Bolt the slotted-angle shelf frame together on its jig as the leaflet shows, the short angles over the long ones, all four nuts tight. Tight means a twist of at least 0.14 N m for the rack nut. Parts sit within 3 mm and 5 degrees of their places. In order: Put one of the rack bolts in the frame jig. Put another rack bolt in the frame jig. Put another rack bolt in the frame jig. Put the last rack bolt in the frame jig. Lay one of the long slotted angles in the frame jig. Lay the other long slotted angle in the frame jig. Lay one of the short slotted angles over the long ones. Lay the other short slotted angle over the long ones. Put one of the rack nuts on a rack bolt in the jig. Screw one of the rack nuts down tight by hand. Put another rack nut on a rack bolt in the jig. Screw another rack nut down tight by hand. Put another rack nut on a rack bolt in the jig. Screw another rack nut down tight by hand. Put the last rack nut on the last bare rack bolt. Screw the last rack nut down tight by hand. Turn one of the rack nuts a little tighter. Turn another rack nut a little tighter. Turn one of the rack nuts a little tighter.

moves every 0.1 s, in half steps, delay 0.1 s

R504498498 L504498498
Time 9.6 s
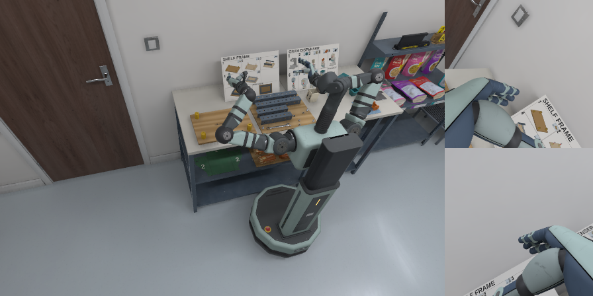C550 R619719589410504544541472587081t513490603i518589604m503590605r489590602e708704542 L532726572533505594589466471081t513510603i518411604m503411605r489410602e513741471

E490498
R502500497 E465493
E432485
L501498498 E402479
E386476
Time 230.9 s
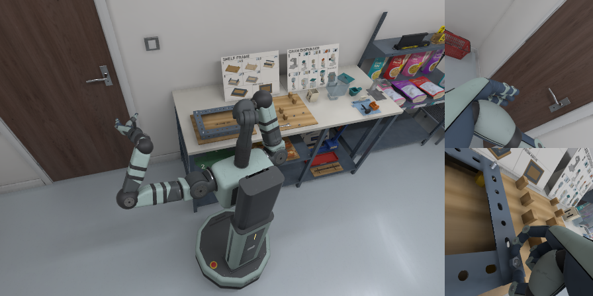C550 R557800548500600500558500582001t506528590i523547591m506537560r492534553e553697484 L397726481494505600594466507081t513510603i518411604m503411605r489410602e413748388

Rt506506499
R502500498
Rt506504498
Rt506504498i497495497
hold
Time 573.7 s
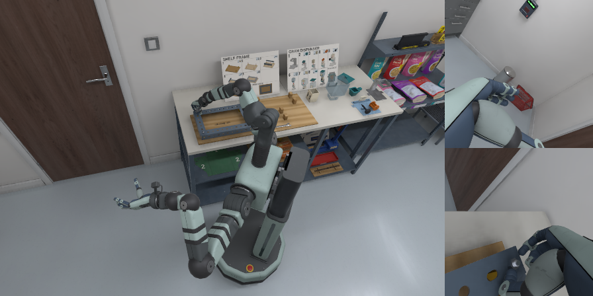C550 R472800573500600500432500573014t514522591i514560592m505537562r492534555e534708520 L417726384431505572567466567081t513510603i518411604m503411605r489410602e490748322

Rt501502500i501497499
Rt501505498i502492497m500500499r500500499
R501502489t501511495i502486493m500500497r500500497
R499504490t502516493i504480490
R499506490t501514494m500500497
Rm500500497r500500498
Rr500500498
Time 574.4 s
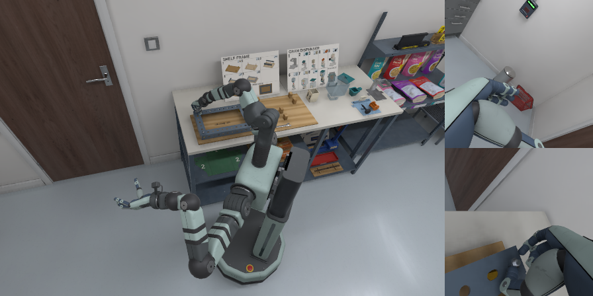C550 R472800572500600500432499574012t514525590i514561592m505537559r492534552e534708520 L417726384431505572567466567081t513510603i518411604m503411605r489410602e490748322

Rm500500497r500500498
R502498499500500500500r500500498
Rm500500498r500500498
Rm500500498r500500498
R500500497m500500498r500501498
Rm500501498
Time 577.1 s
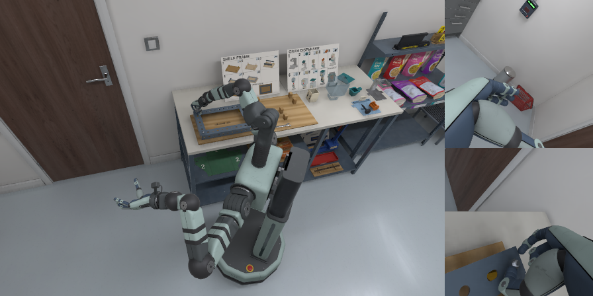C550 R472800572500600500432500573014t516524590i515562593m505538553r492536547e534708520 L417726384431505572567466567081t513510603i518411604m503411605r489410602e490748322

R502498496500500503500t499503499i500492496m500499508r500498507
Rt500507497i501489495m500499504r500499504
Rt500511496i502486494m500500497r500501498
Rm500500497r500500498
Ri503486494m500500497r500500498
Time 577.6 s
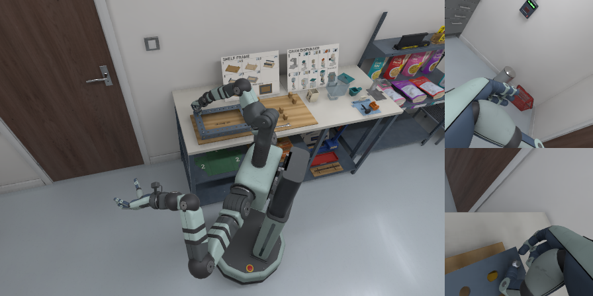C550 R472800572499600500432500573012t515524590i514561592m506537557r492535551e534708520 L417726384431505572566466567081t513510603i518411604m503411605r489410602e490748322

R502496496500500500500m500500497r500500498
hold
Rm500500498r500500498
R502498496500500500500t500508496i502487494m500501498r500501498
R503498495500502500500t501513493i503482491
R503498492500504500500t501515493i503481491
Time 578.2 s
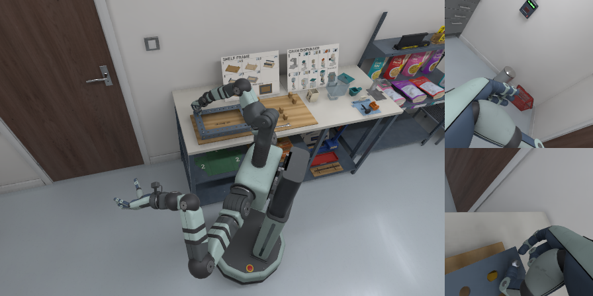C550 R472800572499600500432500574012t515524590i514561592m506537554r492535549e534708520 L417726384431505572566466567081t513510603i518411604m503411605r489410602e490748322

R502500493r500501499
R502502493i504480490
R503504495
hold
hold
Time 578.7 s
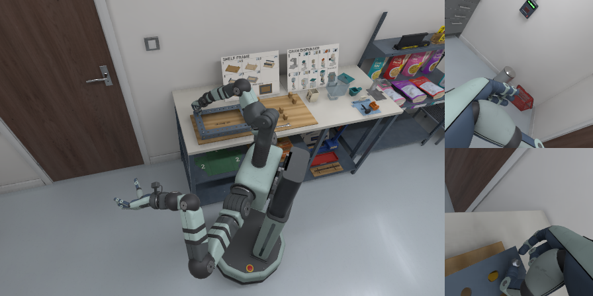C550 R472800572499600500434499575012t515525590i514561592m506538553r492536547e534708520 L417726383431505572567466567081t513510603i518411604m503411605r489410602e490748322

R502506493499498496500
R503508492
hold
Rt501514493
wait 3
R503504492t499494501i500496499m500499507r500498506
R503502492i501496499
Rt499493501i501495499
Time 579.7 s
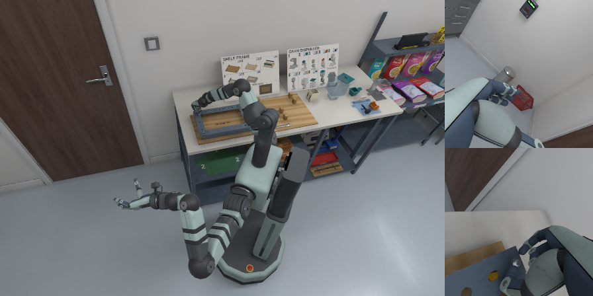C550 R472800572500600501434500575012t515525590i514562592m506537554r492536548e533708519 L417726384431505572566466567081t513510603i518411604m503411605r489410602e490748322

R503500492t500496500i501494498m500500505r500499504
R502498493t500499500i501493498
R502498493t500501500i501492497
Ri502491497
Ri502490497
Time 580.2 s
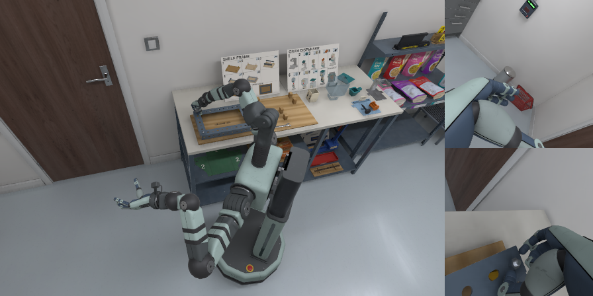C550 R472800572501600500434501575017t514520591i513563593m506537562r492533555e533708519 L417726384431505572566466567081t513510603i518411604m503411605r489410602e490748322

Rt500501500i502490496
R502498493i502489496
Ri502488496
Ri501494497
R503496492498498501500i501496498
Rt500505498i501491496m500500498r500501499
R503496492500498503500t501511496i503484493m500500497r500500498
R502496493t502516494i504479490r500500497
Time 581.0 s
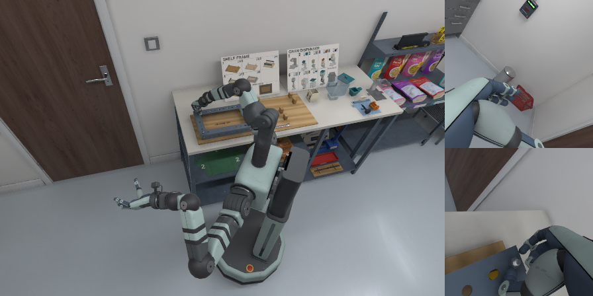C550 R472800572500600500433501574015t514523590i513563593m506537562r492534555e534708519 L417726384431505572567466567081t513510603i518411604m503411605r489410602e490748322

Rt501512495m500500497
Rm500500497r500500498
Rt502509497i502491497r500500498
Rt500492502i499506503m500500504r500500504
Rt500490503i498508504r500500504
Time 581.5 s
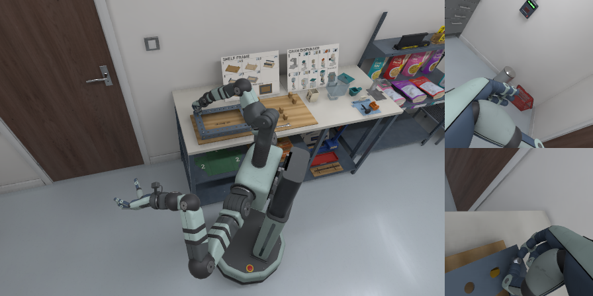C550 R472799571500600500433500574003t514529589i516552590m506537558r492533552e535708519 L417726384431505572567466567081t513510603i518411604m503411605r489410602e490748322

R497496500t500488502i498509503
R497496505502502499500t500495501i499503501
Rt500500499i500499499
Rt500503499
Rt500502500
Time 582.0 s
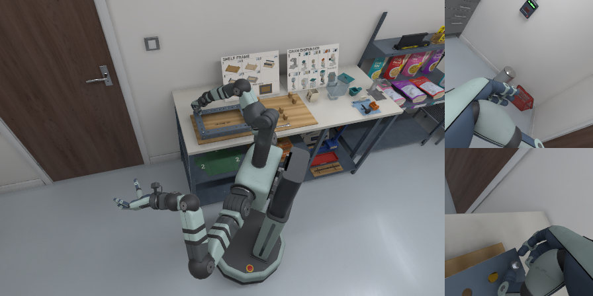C550 R471799572500600500433500574015t514520591i514558592m506537562r492534555e534708519 L417726383431505572566466567081t513510603i518411604m503411605r489410602e490748322

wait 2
R504502502t500502500i500498500
R504504502498500501500t500502499i501497499
R504506502t500500499i500499500
R504504502t500501499i500498499
R503504500t501506498i501494498m500500498r500500498
